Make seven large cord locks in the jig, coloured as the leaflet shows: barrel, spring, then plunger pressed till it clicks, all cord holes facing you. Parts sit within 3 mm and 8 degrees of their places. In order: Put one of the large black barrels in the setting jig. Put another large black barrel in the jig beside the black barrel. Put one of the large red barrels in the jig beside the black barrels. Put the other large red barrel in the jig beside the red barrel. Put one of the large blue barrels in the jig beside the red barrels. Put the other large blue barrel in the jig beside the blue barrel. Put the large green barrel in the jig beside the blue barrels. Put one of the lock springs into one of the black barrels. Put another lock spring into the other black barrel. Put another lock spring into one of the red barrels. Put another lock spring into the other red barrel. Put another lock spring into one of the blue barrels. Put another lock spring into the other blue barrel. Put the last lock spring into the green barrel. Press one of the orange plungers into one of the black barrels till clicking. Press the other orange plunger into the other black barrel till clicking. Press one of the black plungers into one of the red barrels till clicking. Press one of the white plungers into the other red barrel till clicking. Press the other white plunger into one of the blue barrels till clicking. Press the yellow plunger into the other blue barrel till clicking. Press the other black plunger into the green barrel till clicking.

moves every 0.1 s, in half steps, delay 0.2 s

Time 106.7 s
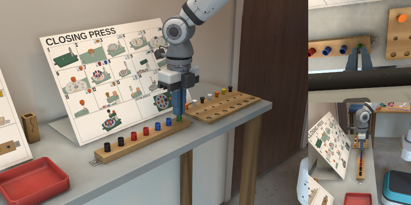C522 R513596467500600500577500564008e579480437

hold
R500500500500500500508
hold
hold
hold
hold
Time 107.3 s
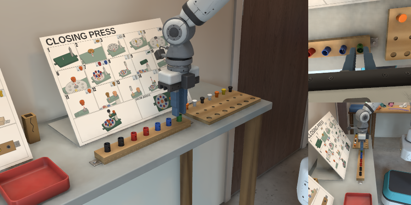C522 R513596467500600500577500564016e579480437

hold
R500490500500500500508
R500482503500504500500
R507482518500518500500
R511490536500530500500
R514494551500536500500
R515498556500538500500
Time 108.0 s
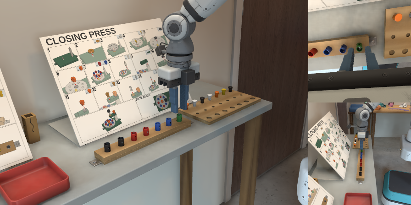C522 R513593468500600500581500559024e581480438

R517500558500538500500
R515502556500538500500
R515504554500538500500
R514506548500538500500
R512510537500536500500
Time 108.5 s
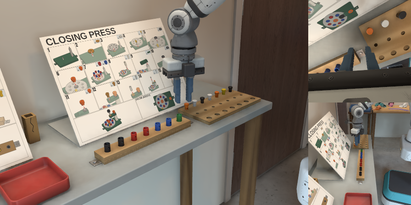C522 R517593483500600500596500528024e582481444

R508512523500534500500
R502508511502522501500
hold
hold
hold
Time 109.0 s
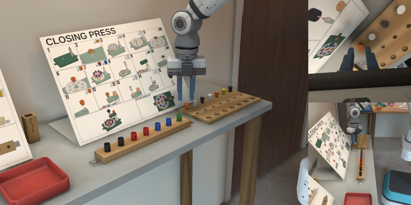C522 R520596492500600500600500497024e582483449

hold
R502512501
R504524501
R503524502
R502514501
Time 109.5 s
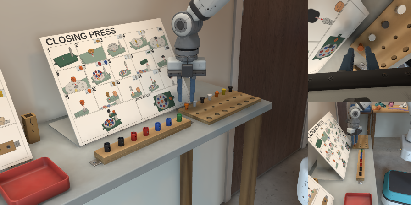C522 R520597492499600500600501497024e581483449

R500506500
hold
R500500500500500500476
hold
hold
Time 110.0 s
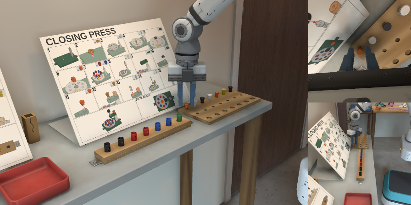C522 R520600492499600500600501497024e580484450

hold
hold
hold
R501482498
R500462497
R493444490500492500500
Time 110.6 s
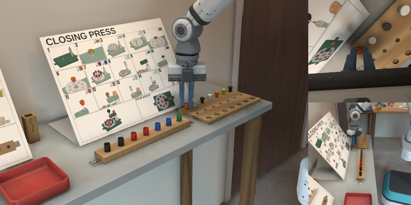C522 R520599492499600500600501497013e581484450

R481436478498482499500
R462448454498478499500
R447468435500480500500
R437484425500480500500
R433494422500478500500
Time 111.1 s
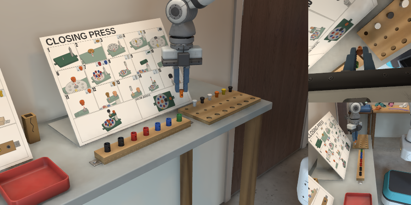C522 R512585483500600500599500511013e582480443

R433500422500478500500
R435502421500480500500
R436500422499480502500
R436500422499480502500
R435500421500480500500
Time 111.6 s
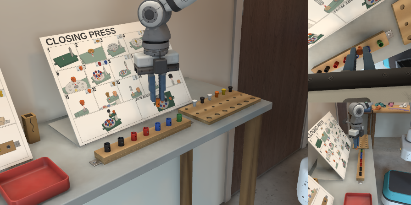C522 R494585462500600500595500531013e572484435

R433500422500478500500
R435500423499478502500
R435502423499480502500
R438504426500480500500
R443510432500480500500
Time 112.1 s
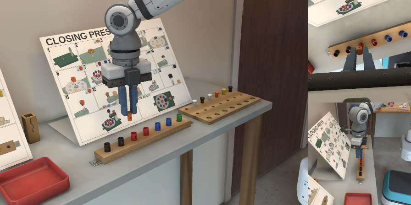C522 R478585443500600500588500547013e564490428

R460516450499478502500
R476522469499480502500
R488514486499488502500
hold
R500498500
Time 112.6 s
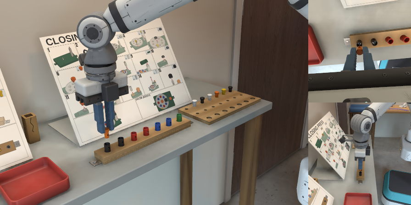C522 R466589429500600500577500563013e554500421

hold
R500500500500502500500
R500504503500514500500
R502506504500526500500
R502510504500530500500
R502510501500528500500
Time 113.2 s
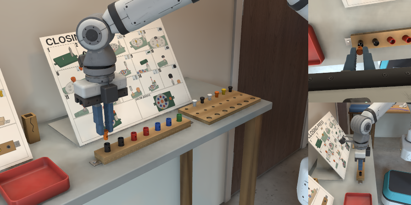C522 R466589429500600500580500560013e554500421

R500512500500518500500
R500516500
R500520500
R500522500
R500514500
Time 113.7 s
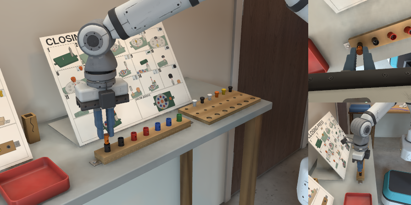C522 R466593429500600500590500543013e553501422

hold
hold
hold
R500508500
R500514500
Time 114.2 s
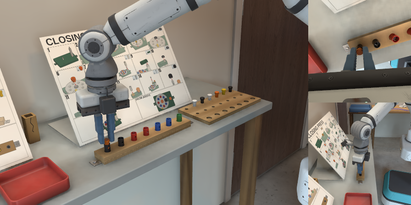C522 R466595429500600500590500543013e552501422

R500518500
R500522500
hold
hold
R500518500
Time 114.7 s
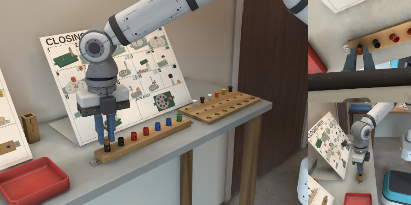C522 R466596429499600500590501543013e552502422

R500506500
R500492500
R500490500
hold
hold
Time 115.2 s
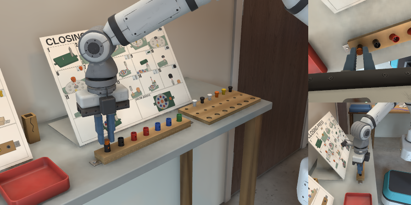C522 R466595429500600500590500543013e552502422

hold
hold
R500504500
R500508500500500500511
hold
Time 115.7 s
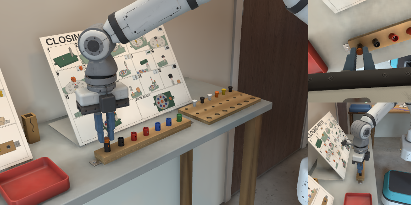C522 R466594429500600500590500543013e552501422

hold
hold
hold
hold
R500480500
R505460504
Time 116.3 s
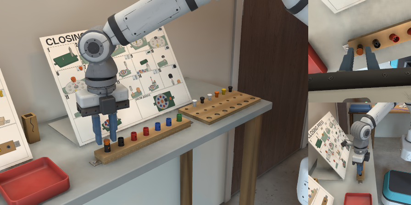C522 R466595430500600500590500543024e552502422

R525458524500496500500
R547470548500492500500
R564484568500490500500
R571494579501490498500
R574498581501490498500
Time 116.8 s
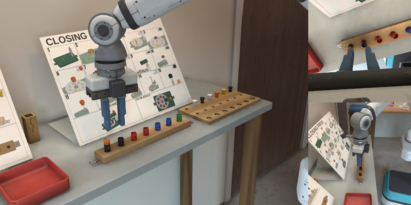C522 R475587439499600500588501548024e560493426

R576498582500490500500
R577498581500490500500
R577500581501490498500
R574500581501490498500
R576500582501490498500
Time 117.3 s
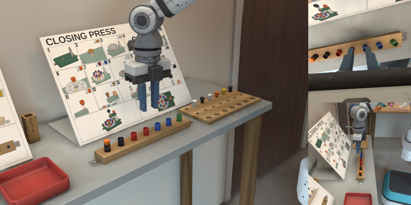C522 R494587458499600500583501555024e571485433

R576500582501490498500
R575500579501490498500
R575498579500490500500
R577500581500490500500
R576500582501492498500
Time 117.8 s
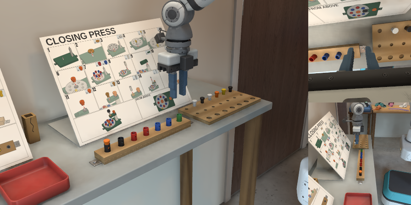C522 R515587480500600500578500563024e582480441

R576500582501492498500
R576500582501490498500
R575502579501490498500
R571512576503490500500
R562524567503490500500
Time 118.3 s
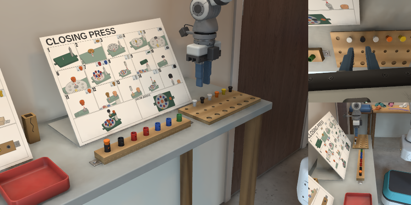C522 R536587503500600499572501570024e592478449

R542534544501490498500
R520538523500492500500
R507524508500494500500
hold
hold
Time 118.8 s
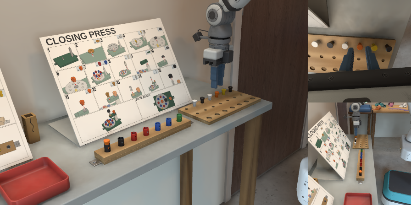C522 R548595515499600500565501576024e595480458

hold
R500500500
R500508500
R498520499
R497526498
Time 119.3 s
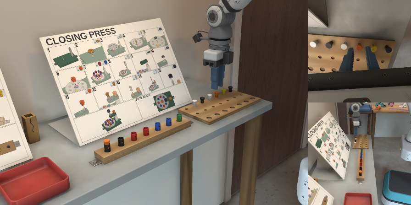C522 R548595515500600500565500576024e595480458

R498520499
R500512500
hold
hold
R501498498500500500476
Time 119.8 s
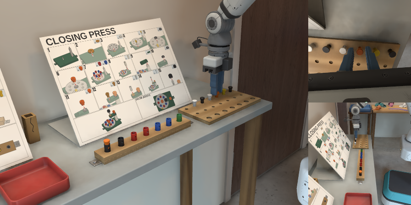C522 R547600515500600500565500576024e593482460

hold
R500500500
hold
hold
hold
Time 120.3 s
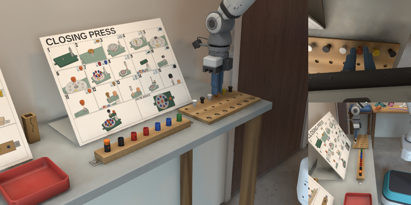C522 R547600515500600500565500576014e593482460

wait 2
R500482500
R498462499
R493440490500502500500
R481432478500504500500
R461444458500504500500
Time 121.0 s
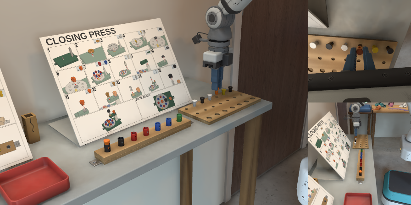C522 R547593514500600500565500576014e595480457

R443464437500504500500
R431482425500504500500
R429494421500504500500
R429500421497504500500
R429502421497504500500
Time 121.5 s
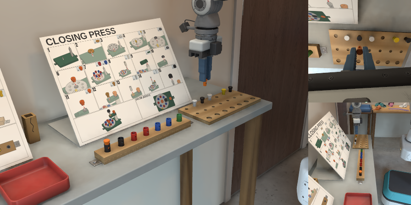C522 R533584500500600501568499574014e594477448

R431500423499504502500
R431500423499504502500
R429500421499504502500
R428500423500504500500
R431500423500504500500
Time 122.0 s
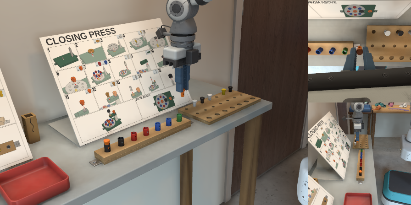C522 R514584479500600500571500571014e585478441

R429498421499504502500
R429500421
R431500423499504502500
R431500423
R431500423500504500500
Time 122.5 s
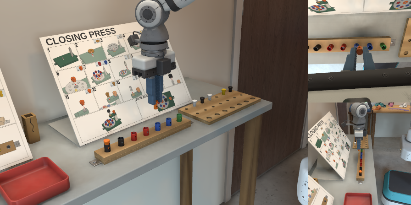C522 R492584455500600500573500568014e572484432

R433506427500504500500
R439512434499504502500
R457520450499504502500
R473524470
R487516488
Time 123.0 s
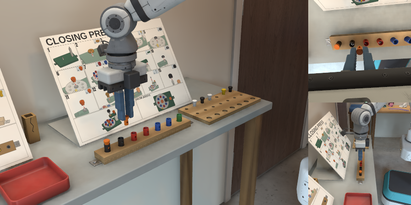C522 R476586437500600500576500565014e561492425

hold
hold
hold
hold
R501510498500506500500
R501520498500512500500
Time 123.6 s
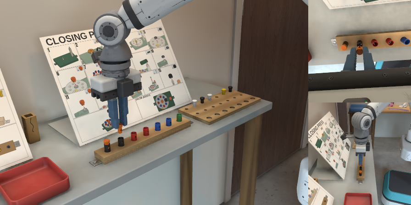C522 R474589436500600500576500565014e559494424

R501520498
R500516500
R500518500
R500522500
R500514500
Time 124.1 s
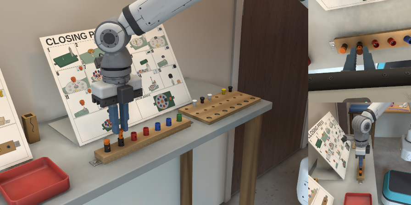C522 R474593436500600500579500561014e558495424

hold
hold
R500508500
R500514500
R500518500
R500522500
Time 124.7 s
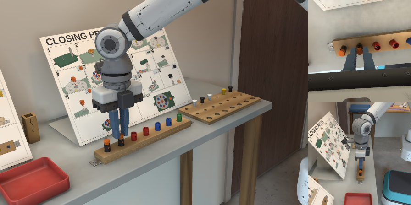C522 R474595436500600500579500561014e557496424

R500522500
hold
hold
R503518500
R503506500
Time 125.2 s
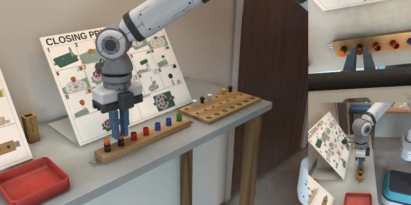C522 R474596436499600500579501561014e557496424

R503494500
R501490498
R500492500
hold
hold
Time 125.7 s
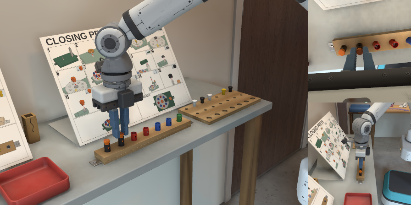C522 R474595435500600500579500561014e557496424

hold
R500504500
R500508500500500500510
hold
hold
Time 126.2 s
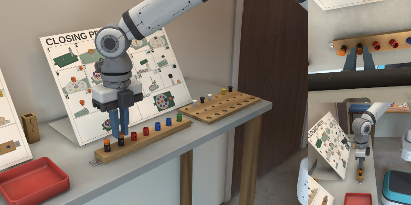C522 R474595436500600500579500561014e557496424

hold
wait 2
R500480500
R505462504500504500500
R522462524500512500500
R543474550500522500500
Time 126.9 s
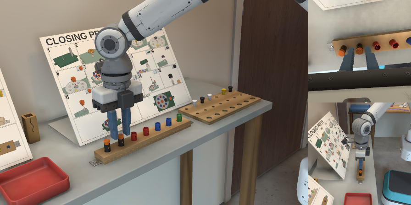C522 R474594436500600500579500561024e557496424

R558486569500528500500
R565494577500528500500
R567498581500528500500
R570500580498528499500
R570498580500526500500
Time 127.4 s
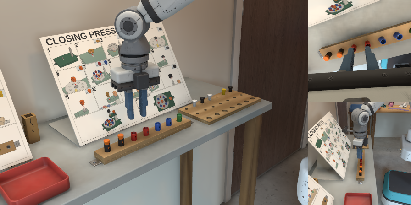C522 R486588449499600500590500544024e567488430

R570500580501526498500
R570500580501528498500
R569500582500528500500
R569498582500526500500
R570498580501526498500
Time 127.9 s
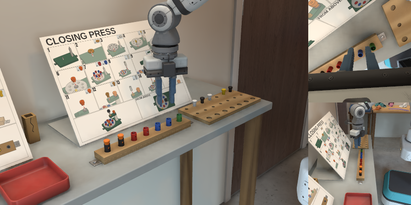C522 R505588471500600500598500519024e578482438

R570500580501528498500
R568502579501528498500
R563512575500528500500
R558522566500526500500
R541532546501526498500
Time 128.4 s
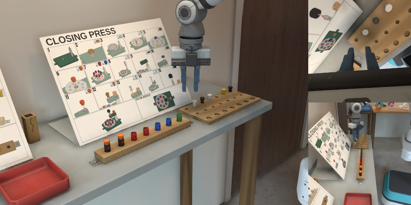C522 R525588493500600500600500493024e587479447

R520534523501526498500
R507522508501516498500
hold
R500500500
hold
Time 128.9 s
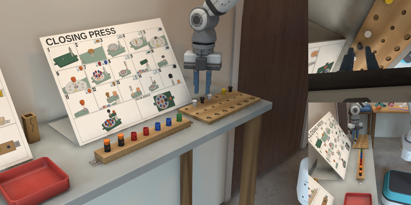C522 R534595503500600500596500471024e588481453

R500502500
R502512501
R502524501
R502524501
R500514500
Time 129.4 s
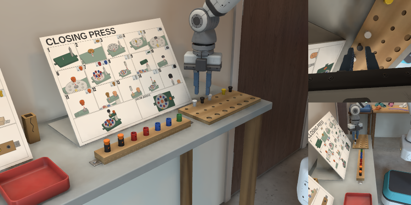C522 R534596503500600500596500471024e588482454

R500506500
hold
hold
R500498500500500500476
hold
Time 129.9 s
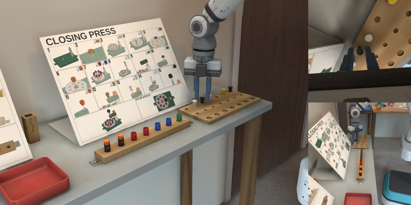C522 R534600504500600500596500471024e586483455

R500500500
hold
hold
hold
R501482498
R500460497500496500500
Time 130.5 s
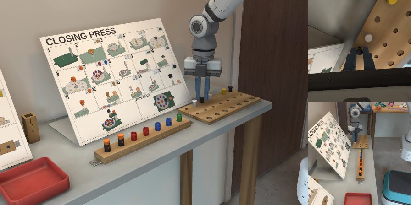C522 R534600504500600500596500471014e586483455

R490438487500484500500
R476432472500474500500
R455448446500470500500
R438470426500468500500
R429488414500468500500
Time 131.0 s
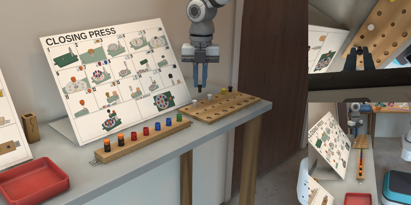C522 R530587499500600500599500484013e590479450

R428496413499468502500
R428500413497468500500
R428502413498468499500
R428502413500468500500
R428500413499468502500
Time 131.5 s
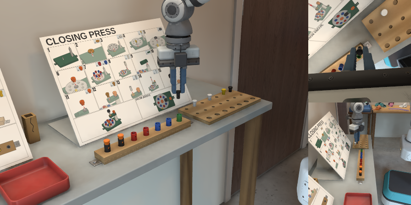C522 R511585476501600500599499515013e583479441

R428500413499468502500
R429500414499468502500
R433502417499468502500
R439508424500470500500
R454516445500470500500
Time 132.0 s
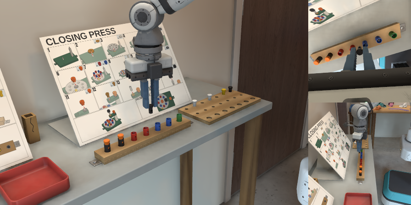C522 R491585453500600500590500544013e572484432

R471522466499470502500
R486516485499482502500
hold
R500500500
R502500501500500500500
